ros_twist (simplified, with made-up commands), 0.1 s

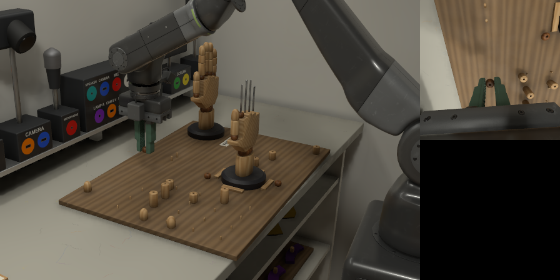R 668 -74 89, 0 0 -100, -100 6 0, 15. Base. Camera 55 940 585, 38 -85 -38, -91 -42 3

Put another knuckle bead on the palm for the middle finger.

twist: {linear: {x: -0.153, y: -0.056, z: 0.187}, angular: {x: 0.00, y: 0.00, z: 0.00}}
gripper: {position: 0.000}
cmd_vel: {linear: {x: 0.000, y: 0.000}, angular: {z: 0.00}}
